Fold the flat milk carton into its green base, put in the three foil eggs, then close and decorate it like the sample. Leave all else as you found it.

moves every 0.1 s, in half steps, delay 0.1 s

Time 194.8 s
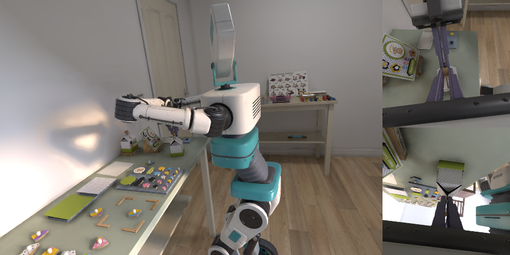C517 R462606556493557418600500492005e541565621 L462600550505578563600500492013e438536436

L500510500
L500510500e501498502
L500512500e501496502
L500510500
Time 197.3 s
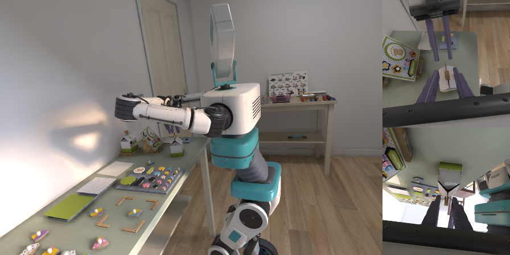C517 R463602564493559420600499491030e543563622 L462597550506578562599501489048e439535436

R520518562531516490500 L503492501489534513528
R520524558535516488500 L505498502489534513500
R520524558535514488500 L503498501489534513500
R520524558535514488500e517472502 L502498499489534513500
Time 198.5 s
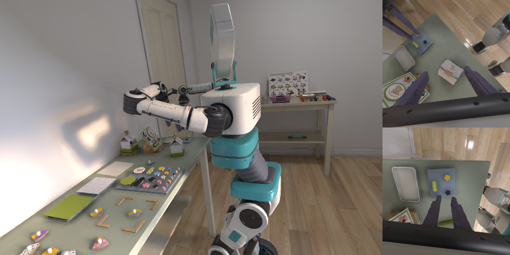C517 R476614603495598483589497455027e554550624 L463593550517594530561514422096e441534456

R514532535521508493500 L500498500490534515500e517482536
R509530520511504494500 L497496499489534513500
R503516505505502497500 L497496499489534513500
R500504500 L497498499489534513500
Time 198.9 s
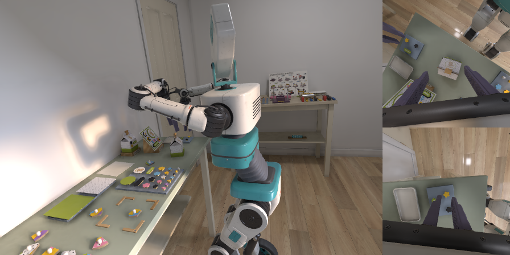C517 R479620611500600499585500448027e553550624 L463592550514597518537512408096e444532464

L498496501490534515500
L498496501490534515500
L497496499489534513500
L496504500489530513500
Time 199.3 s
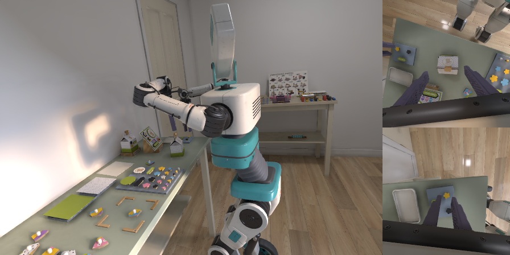C517 R479620611500600500585500448027e553550624 L463591550507600507510506401096e448530471

L496516502492522511500
L500518500497514506500
hold
hold
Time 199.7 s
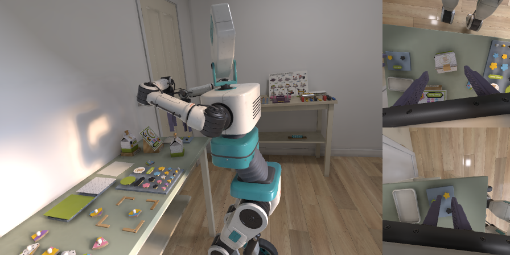C517 R479620611500600500585500448027e553550624 L462594550500600500492500400096e450530476

hold
hold
L501524502500496500500
L503552501500494500500
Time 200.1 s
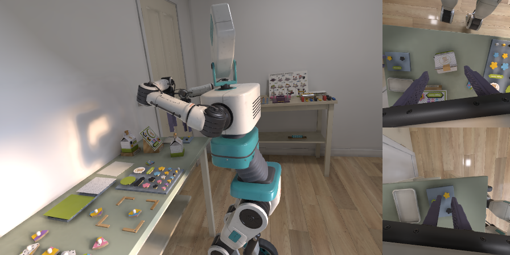C517 R479620611500600500585500448027e553550624 L462594550500600501492501400096e450530476

L503574501
L501582502500498500500
L500588500
L500590500
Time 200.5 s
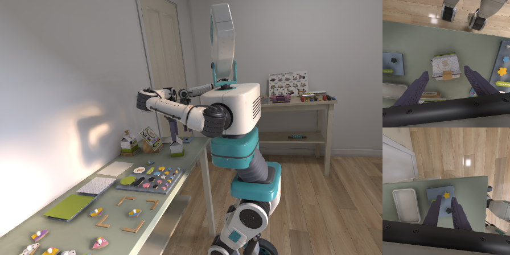C517 R479620611500600500585500448027e553550624 L463611550500600500495500400096e448537477

L500588500
L500582500e497532506
L500566500
L500548500
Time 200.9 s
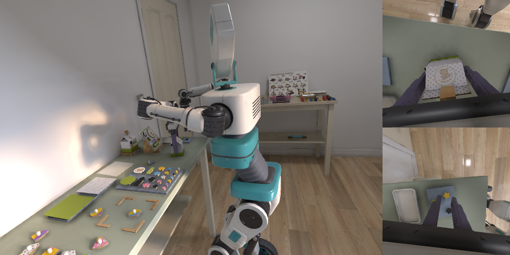C517 R479620611500600500585500448027e553550624 L463629550500600500495500400096e446546478

L500526500
hold
hold
L500500500500500500495
hold
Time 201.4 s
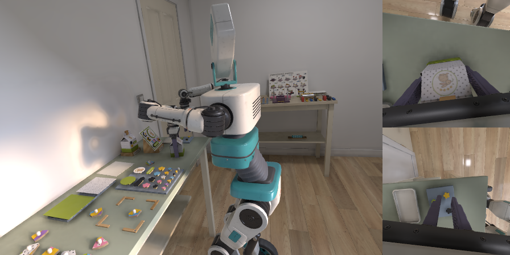C517 R479620611500600500585500448027e553550624 L463634550500600500495500400096e446549479

hold
hold
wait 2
L500500500500500500495
hold
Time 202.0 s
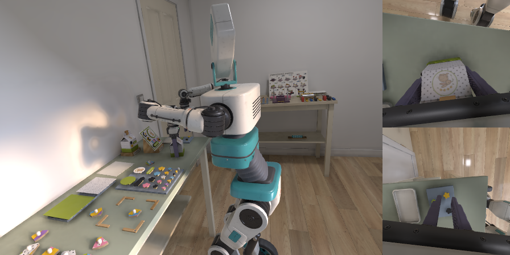C517 R479620611500600500585500448027e553550624 L463634550500600500495500400085e446549479

L500500500500500500495
hold
L500500500500500500496
hold
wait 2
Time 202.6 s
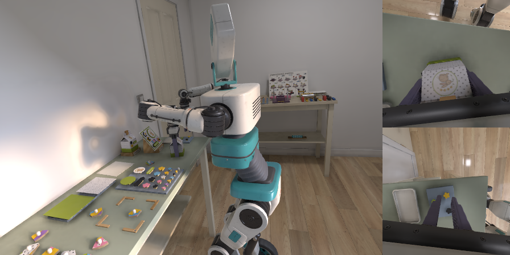C517 R479620611500600500585500448027e553550624 L463634550500600500495500400081e446549479

L500466500
L498434501499498498500
L497426504504492491500
L498442508508486482500
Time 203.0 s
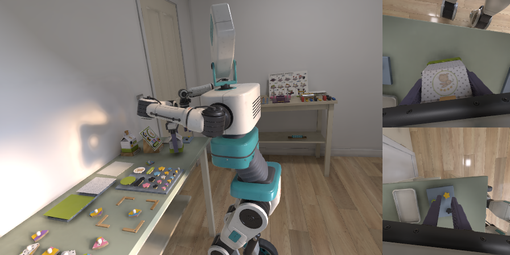C517 R479620611500600500585500448027e553550624 L463625551501600501496501400081e446545478

L494466510511482474500
L493488513513480470500
L493498513513478470500
L494498514514478472500
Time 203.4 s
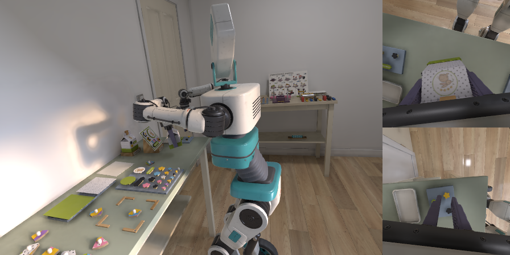C517 R479620611500600500585500448027e553550624 L461618553520597511511509401081e443547472

L494496514514480472500
L491496514514480472500
L491496514513478473500
L492496515512478471500
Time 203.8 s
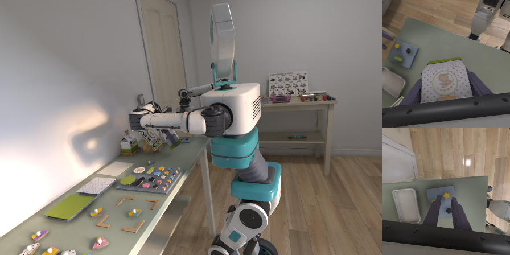C517 R479620611500600500585500448027e553550624 L460618556537589525529515406081e439554465

L492494515513478470500
L491494514514478472500
L490494515514480472500
L490494515514480472500
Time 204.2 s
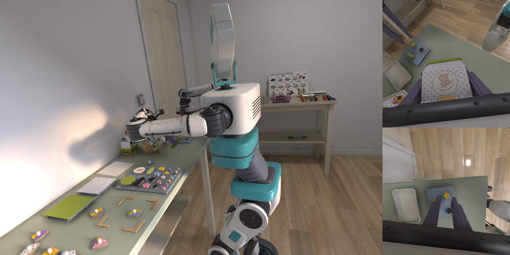C517 R479620611500600500585500448027e553550624 L458616559549577541548515413081e437563458

L489494513514478472500
L490492515514478472500
L488492516513480470500
L487492514512480471500
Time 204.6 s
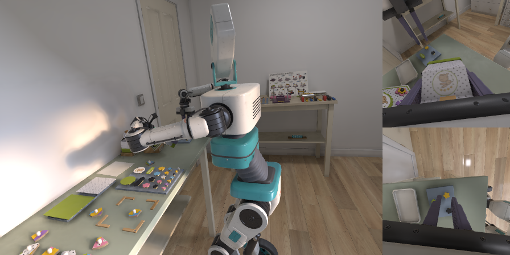C517 R479620611500600500585500448027e553550624 L456615562557560557564512424081e437572452

L487492514513478473500
L487492514514478472500
L488492511513480473500
L488494511509484479500
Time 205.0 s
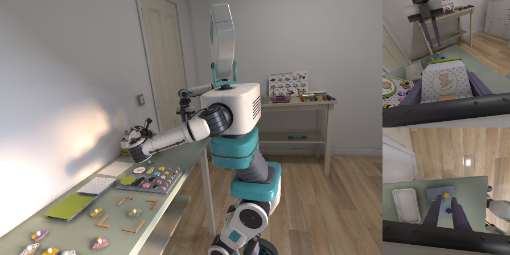C517 R479620611500600500585500448027e553550624 L453613565557541571577504436081e438581447

L492496506505490488500
hold
hold
hold
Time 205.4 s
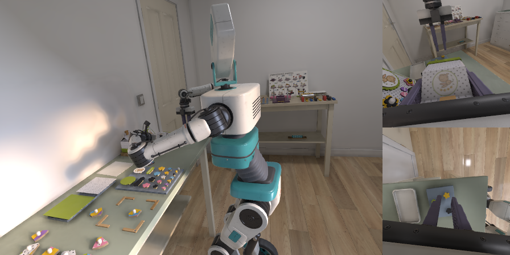C517 R479620611500600500585500448027e553550624 L451613566556534576581500441081e440585445

hold
R502526499500502500500e500502500
R503550501500504500500e498512501
R501548502500504500500e501514502
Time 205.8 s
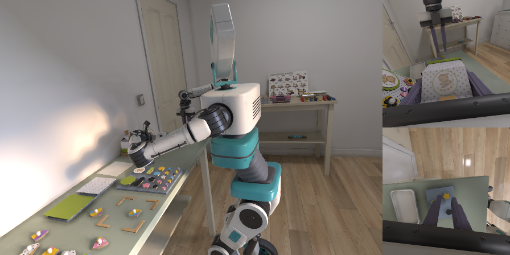C517 R479624611500600500585500447027e553550624 L451613566556535575581500441081e440585445

R500534500e498510501
R500518500500502500500
hold
hold
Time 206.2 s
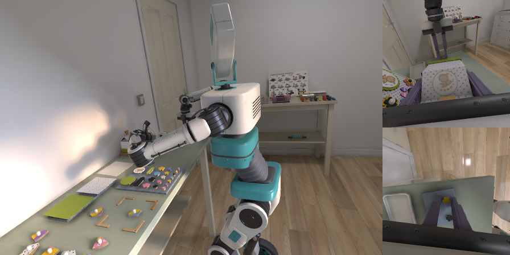C517 R479630611500600500584500445027e553553624 L451613566556535575580500441081e440585445

R502500499500500500497
R502500499500500500496
R500500500
hold
R500500500500500500497
